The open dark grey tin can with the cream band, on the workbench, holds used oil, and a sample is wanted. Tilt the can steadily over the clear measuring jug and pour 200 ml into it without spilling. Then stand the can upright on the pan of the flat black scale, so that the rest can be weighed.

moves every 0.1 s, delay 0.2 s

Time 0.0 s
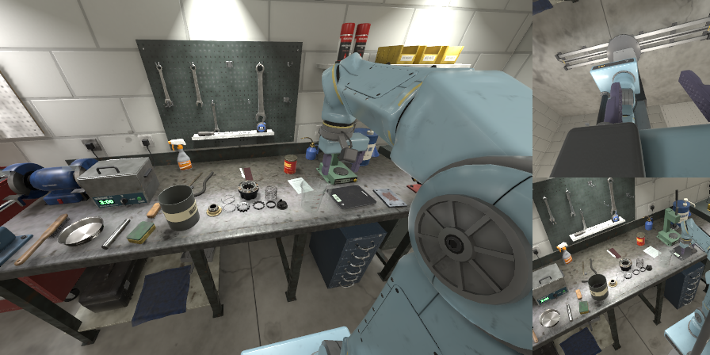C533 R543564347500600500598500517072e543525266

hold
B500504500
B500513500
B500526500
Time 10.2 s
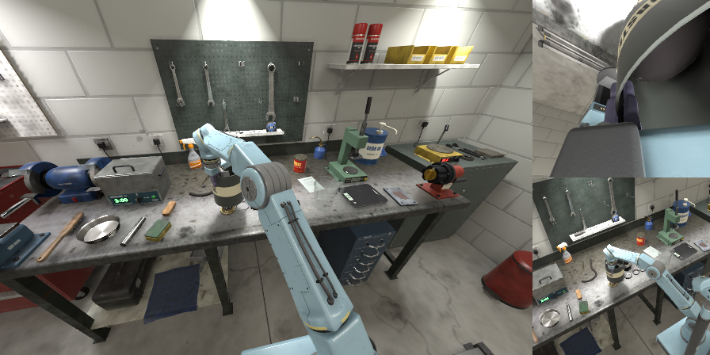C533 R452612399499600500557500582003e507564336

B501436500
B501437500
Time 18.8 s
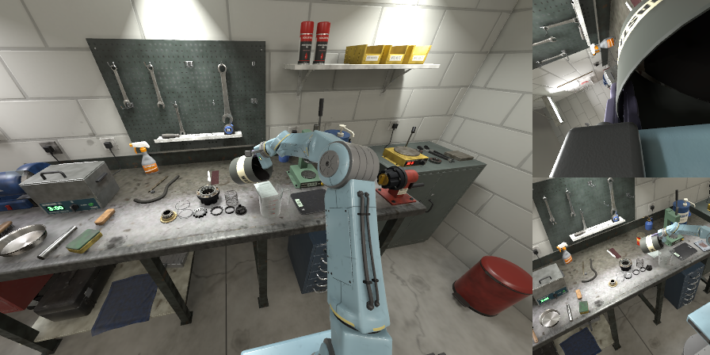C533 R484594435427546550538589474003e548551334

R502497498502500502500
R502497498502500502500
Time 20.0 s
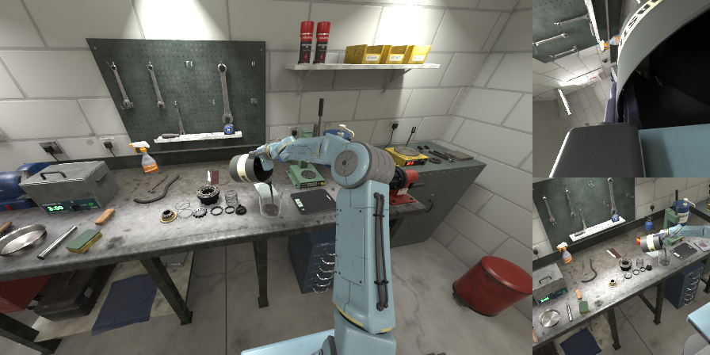C533 R486593433423537553530593479003e556552334

hold
hold
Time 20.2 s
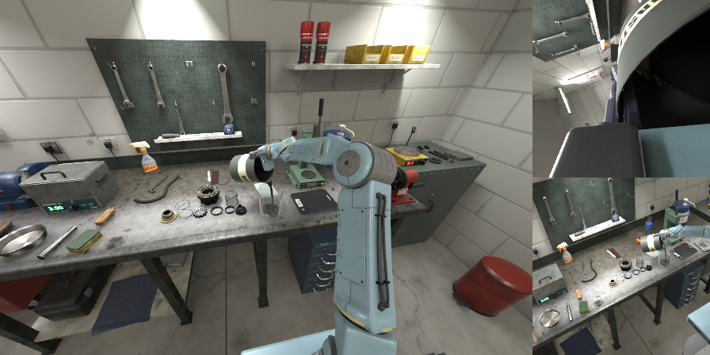C533 R486593433423536552530593480003e557552334

hold
R500498500
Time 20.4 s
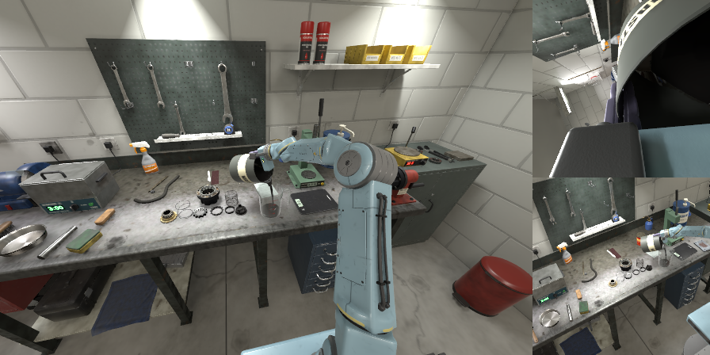C533 R486593433423536552530593480003e557552334

R499498500
R498498500
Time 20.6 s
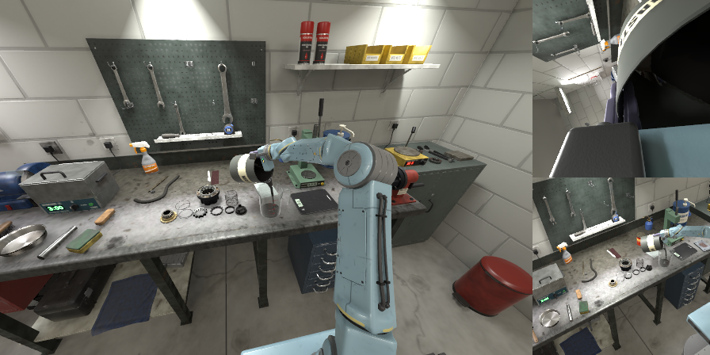C533 R486593433423536552530593480003e557552334

hold
hold
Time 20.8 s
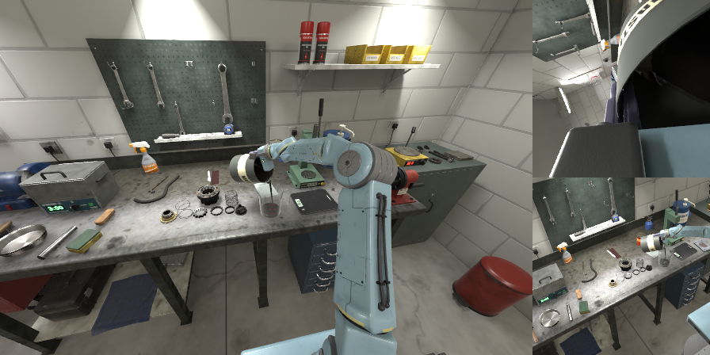C533 R486593433423536553530593480003e556552334

hold
hold
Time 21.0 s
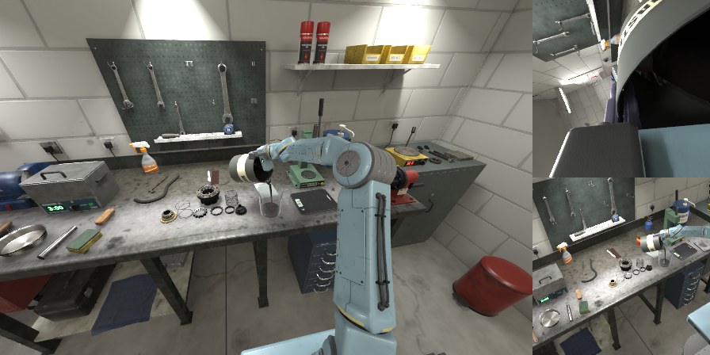C533 R486593433423536553530593480003e556552334

hold
hold
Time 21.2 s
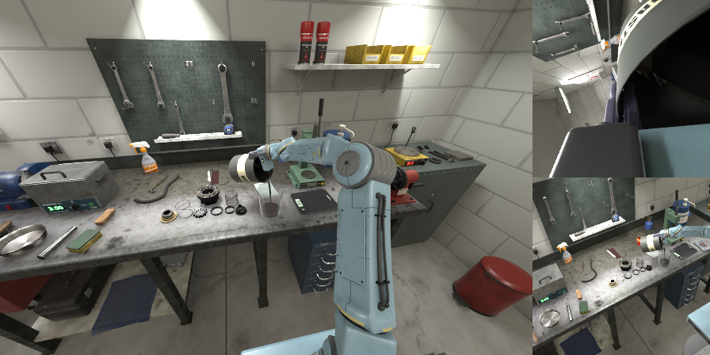C533 R486593433423536553530593480003e556552334

hold
hold
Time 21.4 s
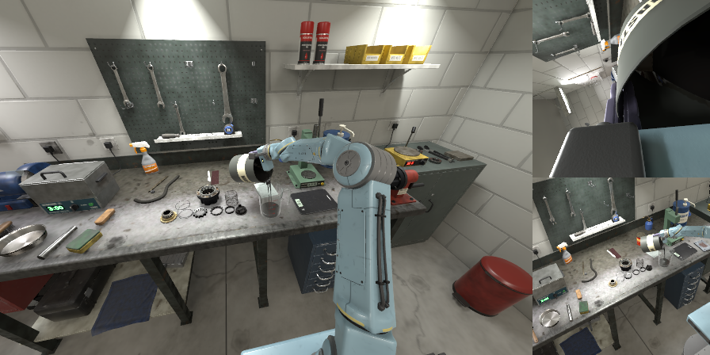C533 R486593433423536553530593480003e556552334

hold
hold
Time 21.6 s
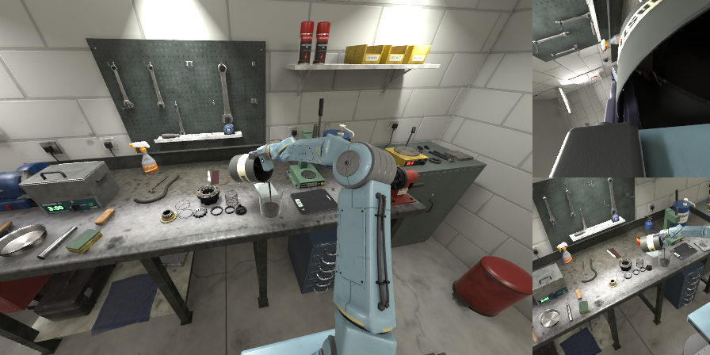C533 R486593433423536553530593480003e556552334

hold
hold
